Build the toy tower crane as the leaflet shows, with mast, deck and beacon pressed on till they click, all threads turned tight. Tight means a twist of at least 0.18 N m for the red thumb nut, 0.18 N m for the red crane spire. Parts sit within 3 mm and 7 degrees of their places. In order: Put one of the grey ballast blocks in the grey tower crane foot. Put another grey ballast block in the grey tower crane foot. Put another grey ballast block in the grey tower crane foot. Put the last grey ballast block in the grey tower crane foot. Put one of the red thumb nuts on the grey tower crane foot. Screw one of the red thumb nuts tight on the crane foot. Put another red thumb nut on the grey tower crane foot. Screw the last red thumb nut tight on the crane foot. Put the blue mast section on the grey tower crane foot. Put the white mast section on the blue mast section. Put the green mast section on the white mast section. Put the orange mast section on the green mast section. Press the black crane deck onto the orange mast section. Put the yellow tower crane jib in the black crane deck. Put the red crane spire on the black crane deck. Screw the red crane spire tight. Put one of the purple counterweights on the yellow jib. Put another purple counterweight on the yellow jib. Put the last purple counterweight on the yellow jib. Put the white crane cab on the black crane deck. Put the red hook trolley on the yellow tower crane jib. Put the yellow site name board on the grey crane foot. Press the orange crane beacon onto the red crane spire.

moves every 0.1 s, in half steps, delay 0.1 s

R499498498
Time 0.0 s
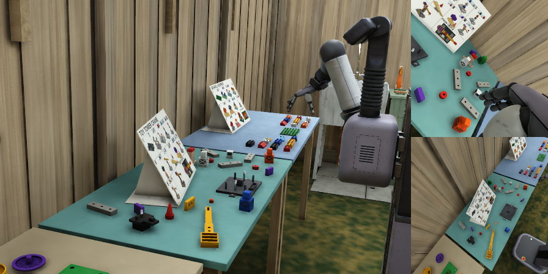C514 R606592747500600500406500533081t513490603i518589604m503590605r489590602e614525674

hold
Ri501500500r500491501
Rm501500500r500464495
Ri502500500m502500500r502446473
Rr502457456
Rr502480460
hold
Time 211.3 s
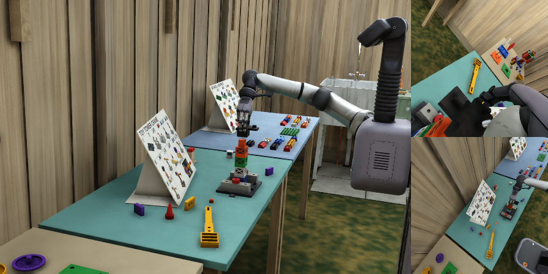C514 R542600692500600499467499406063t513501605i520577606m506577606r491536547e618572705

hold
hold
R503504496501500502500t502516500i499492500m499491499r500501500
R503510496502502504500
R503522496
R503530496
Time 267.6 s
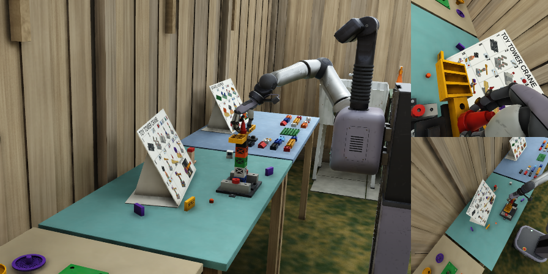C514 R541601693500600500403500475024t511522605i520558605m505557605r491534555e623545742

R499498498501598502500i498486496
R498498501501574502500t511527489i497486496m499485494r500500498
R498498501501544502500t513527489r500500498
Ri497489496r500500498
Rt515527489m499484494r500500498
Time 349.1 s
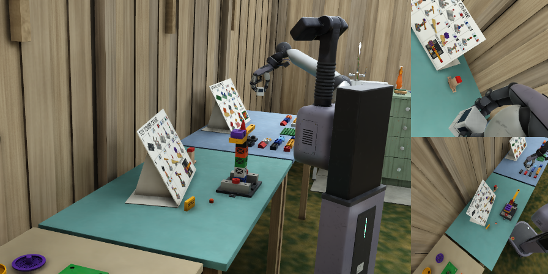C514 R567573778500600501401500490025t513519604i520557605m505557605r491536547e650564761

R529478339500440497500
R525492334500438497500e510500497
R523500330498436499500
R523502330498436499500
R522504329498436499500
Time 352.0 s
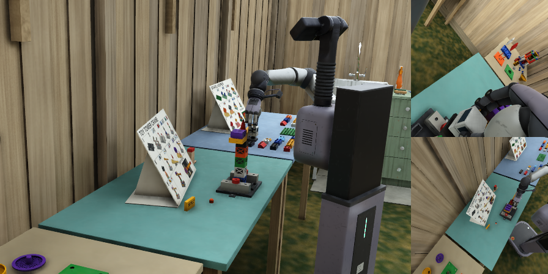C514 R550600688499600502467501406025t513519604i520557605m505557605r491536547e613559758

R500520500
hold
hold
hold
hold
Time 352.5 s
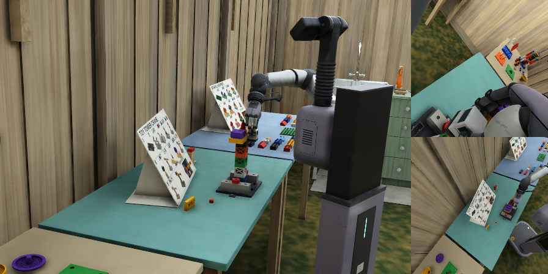C514 R551602688499600502467501406025t513519604i520557605m506557605r491536547e613559758

Rt501508498i500496499m499497499
R498502499500498500500t500501500i500499500m500499500
Rt500499500i500502500m500502500
R498500499500500500500t500498500i500503500m500503500
Rt500497500i500504500m500504500
R500492497t500492500i500508500m500508500r500499502
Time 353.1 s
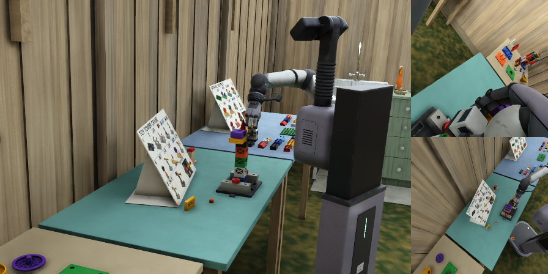C514 R550602688499600501468501405031t513516605i520560605m506560605r491536547e612560758

R501460498t500493500i500508500m500508500r500498505
R499420502t500496500r501498506
R489390512500508500500r501499505
R476380527500518500500r500500504e510462483
R454402558500536500500e514472488
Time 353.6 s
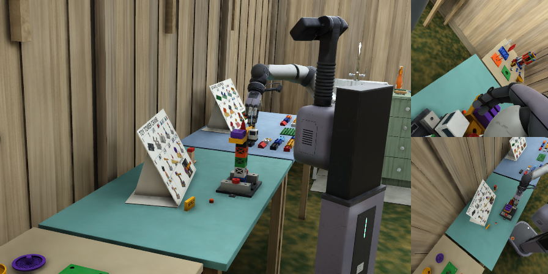C514 R550591690498600502465501406045t513510605i520568605m506568605r492534553e614556757

R430434588500552500500r500500502e513480492
R414466610500566500500e511486495
R406486622500572500500e503490495
R404496623500574500500
R403502625500574500500
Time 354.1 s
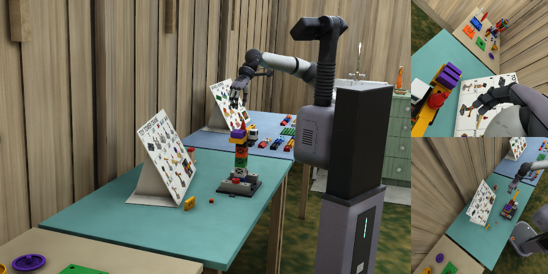C514 R533580711500600501429501429045t513510605i520568605m506568605r492534555e615552755

R403516622500574500500
R407532620500572500500
R410554615500568503500e466508493
R416574607500564503500e461518497
R422594599502558501500e457526499
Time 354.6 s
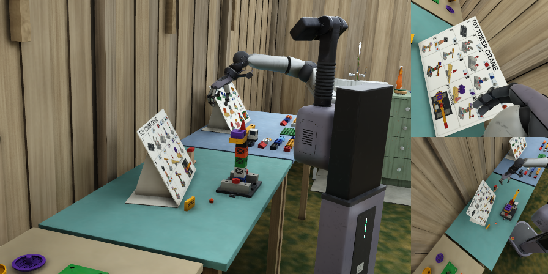C514 R517585732500600500406500466045t513510605i520568605m506568605r492534555e611551753

R428606591502554501500e452530498
R432616584502550501500
R435620581502550501500
R435622581502550501500
R436620580500548503500
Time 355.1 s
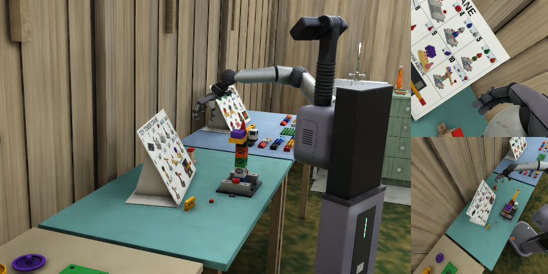C514 R502608752501600500400501506045t513510605i520568605m506568605r492534555e599558751

R438620576500546503500
R443618570502544501500
R456612555502534501500e439574479
R469602537502524501500e453570483
R482572519
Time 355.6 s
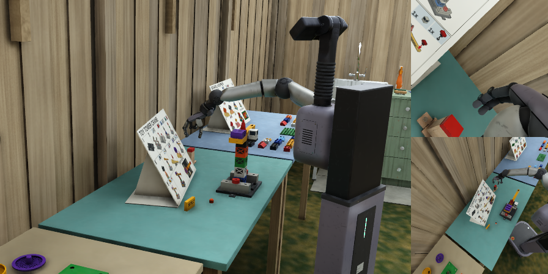C514 R492631766500600500405500532045t513510605i520568605m506568605r492534555e586571747

hold
hold
R500504497
hold
hold
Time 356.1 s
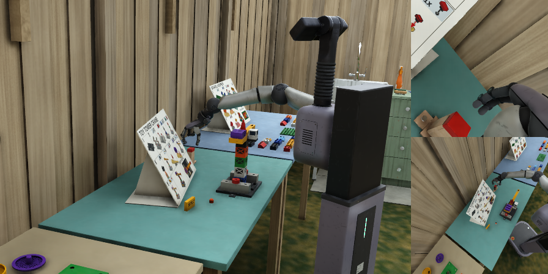C514 R490636767500600500406500535045t513510605i520568605m506568605r492534555e584574747

hold
hold
hold
R502498497
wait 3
R501516498t500504500i500496500m500496500
R500534497t500505500i500495500m500495500
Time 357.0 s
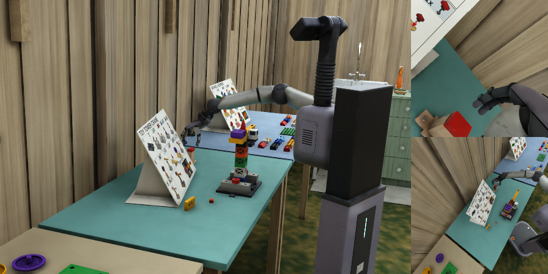C514 R491637767500600500406500535044t513511605i520567606m506567605r492534555e584574747

R501542496i500495500m500495500
R500538497t500504500i500494500m500495500
R500522497t500504500i500494500m500495500
Rt499504500i500494500m500495500
Rt499505500i500494500m500495500
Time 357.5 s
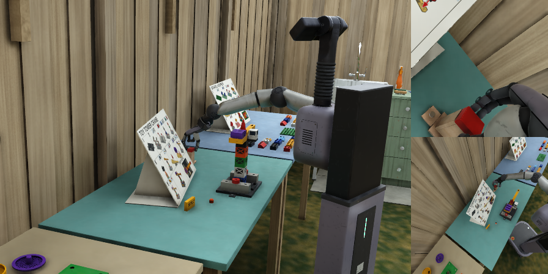C514 R491643767500600500406500535029t513518605i520558606m505559605r492534555e583578746

R501500498t500505500i500494500m500495500
Rt500505500i500494500m500494500
Rt500501500i500499500m500494500
Rt500504499i499497499m500498499
Rt501510498i499495498m500497498r500500499
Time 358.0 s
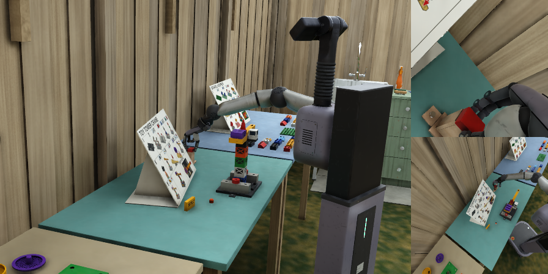C514 R491643767500600500406500535021t513520605i520554606m506554606r492534555e583578746

Rt501515496i499492498m499495497r500500497
Rt501516495i499492497m499494497
Ri499491497m499493497
Rt501515496r500500498
Rr500500498
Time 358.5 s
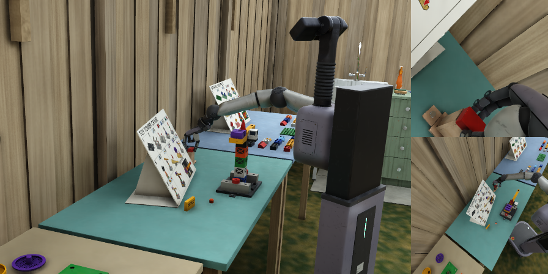C514 R491644767500600500406500535019t512522604i520553605m505554605r492534552e583578746

Rr500500498
R501492498
R501464498r500500498
R501430498
R502402497
R507386497r500501498
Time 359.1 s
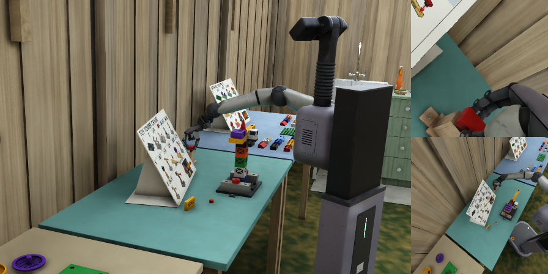C514 R491637767500600500406499535019t512522604i521553605m505554605r492534549e584573746

R514378500e528446505
R527370504
R540366506
R550362509498500499500r500501499
R555362510498502499500
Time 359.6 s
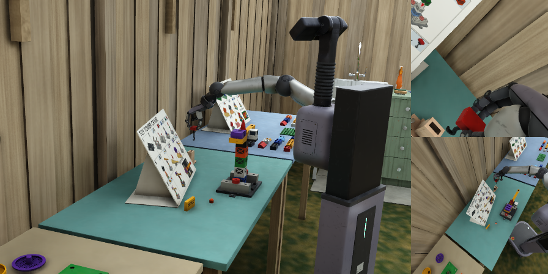C514 R494616768500600501406499535019t512522604i521553605m505554605r492535547e590564747

R556360511
R557362509e549448500
R553368508e543456499
R540404506e530472499
R523444502
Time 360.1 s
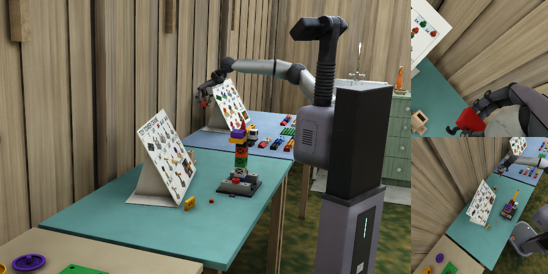C514 R505589770500600500406500535019t512522604i521553605m505554605r492536547e600552748

hold
hold
hold
R500498497
B499500500
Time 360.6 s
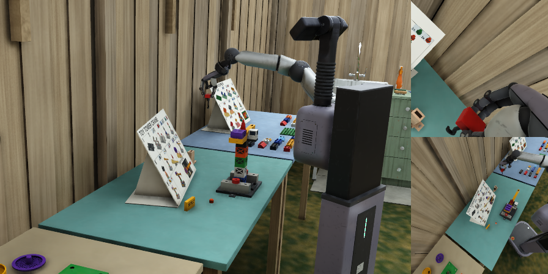C514 R508582770500600500406500535019t512522604i521553605m505554605r492536547e602550748

B493500500
B481501501
B467502501
B455502501
B446502501
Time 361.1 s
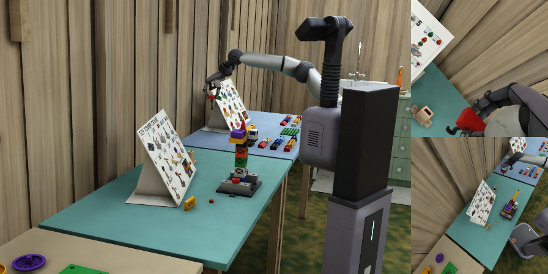C514 R515582761500600500406500535019t512522604i521553605m505554605r492536547e610550738

B440502502
B437503502
B438503502
B442503501
B448502501
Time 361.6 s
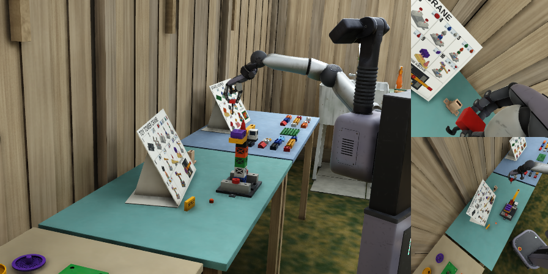C514 R537582735500600500406500534019t512522604i521553605m505554605r492536547e631550714

B458502501
B470501501
B483501500
hold
hold
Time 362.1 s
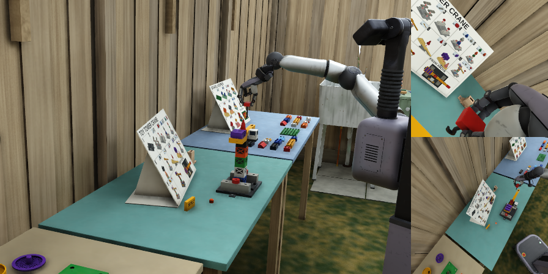C514 R547582724500600500406500534019t512522604i521553605m505554605r492536547e640550703

hold
hold
hold
hold
hold
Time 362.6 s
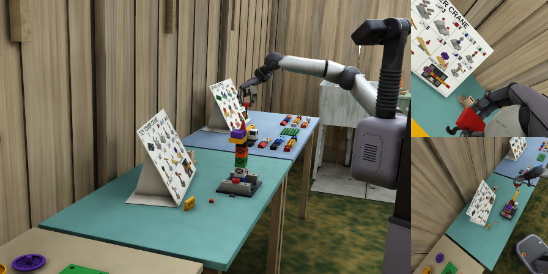C514 R546582725500600500406500534019t512522604i521553605m505554605r492536547e640550703

hold
R528500506
R551506512500502500500
R552522513
R534536508
R513536502t502516496i498490497m500493498r500501500
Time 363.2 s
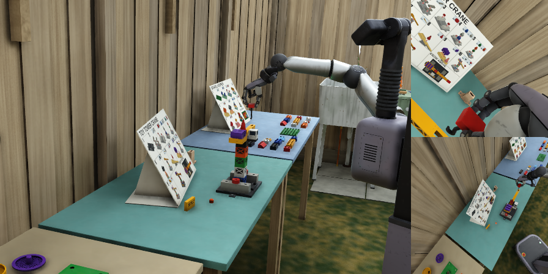C514 R553585727500600500406500535019t512522604i521553605m505554605r492536547e648549706

hold
hold
hold
hold
hold
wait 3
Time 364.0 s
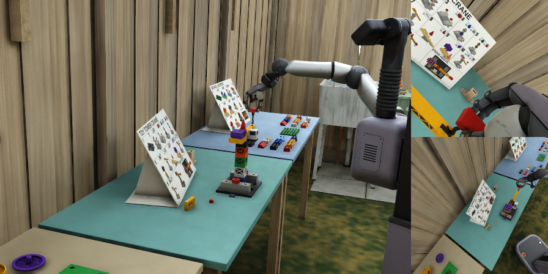C514 R553588727500600500406500535019t512521605i520553605m505554605r492537547e649549707

R498498496
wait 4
R500490497502500501500
R500484497503502502500
R500482497
R500490497504502501500
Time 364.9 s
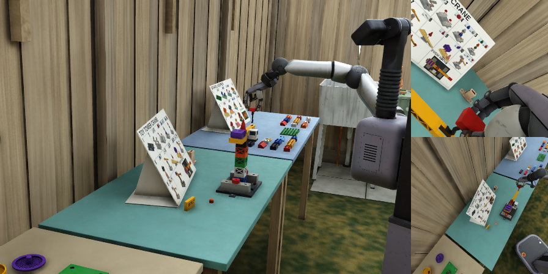C514 R553587727499600500407499536019t512521605i520553605m505554605r492537547e648549707

R500508497
R500526497
R500542497
R500550500e505516514
R501552498
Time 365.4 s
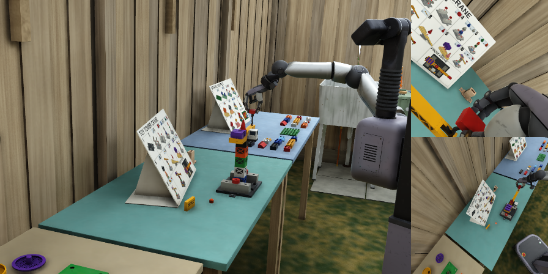C514 R553590727499600502407499536019t512521605i520553605m505554605r492537547e649549707

R500550497
R500542497
R500530497
R501518498
hold
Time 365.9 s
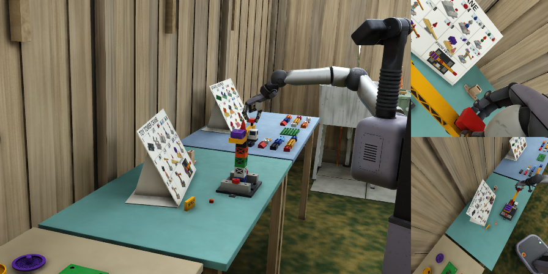C514 R553599727499600502407499536019t512521605i520553605m505554605r492537547e649552709

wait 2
R500498497
hold
R500498497
R501506496
R502514497
R502516497
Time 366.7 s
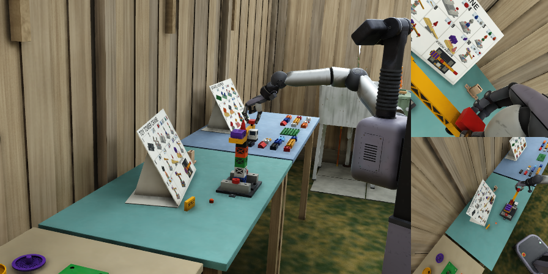C514 R553600727499600502407499536019t512521605i520553605m505554605r492537547e649552709

hold
hold
hold
hold
Rt502512497i499493498m500495498
Rt501504499i500498499m500498499
